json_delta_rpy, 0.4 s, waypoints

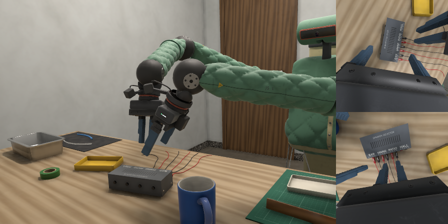R 970 -283 124, 25 8 -97, 31 -95 0, 22. L 1014 -192 135, 16 -49 -86, -95 -31 0, 100. Camera 1499 317 336, -72 -68 -16, -68 73 -5

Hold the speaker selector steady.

{"right": {"position": {"x": -0.3, "y": 0.3, "z": -35.4}}, "left": {"position": {"x": 0.1, "y": 0.0, "z": -35.5}}}
